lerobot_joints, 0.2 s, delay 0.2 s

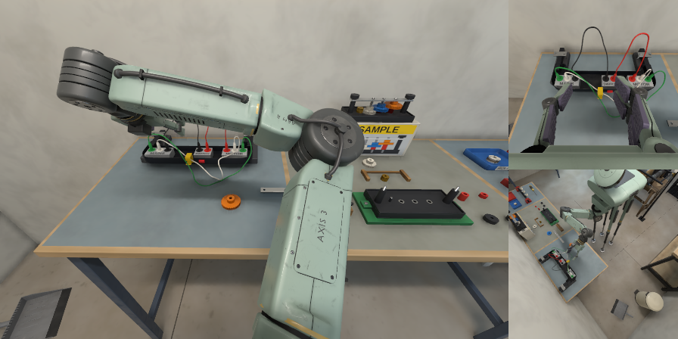R joints 26 111 -67 110 68 -100 -98, 741 233 198, 76 0 -65, 0 -100 -1, 70. Torso joints 549. Base. Head 0 38. Camera 242 0 442, 79 0 -61, 0 -100 0
{"j1.pos": 25.8, "j2.pos": 111.2, "j3.pos": -66.5, "j4.pos": 110.4, "j5.pos": 68.2, "j6.pos": -100.0, "j7.pos": -98.0, "grip.pos": 58, "t1.pos": 549.2, "forward.pos": 0.0, "left.pos": 0.0, "turn_left.pos": 0.0, "pan.pos": 0.0, "tilt.pos": 37.9}

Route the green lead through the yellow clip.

{"j1.pos": 33.4, "j2.pos": 107.3, "j3.pos": -64.4, "j4.pos": 118.2, "j5.pos": 69.3, "j6.pos": -100.6, "j7.pos": -97.6, "grip.pos": 58, "t1.pos": 549.3, "forward.pos": 0.0, "left.pos": 0.0, "turn_left.pos": 0.0, "pan.pos": -0.1, "tilt.pos": 37.9}
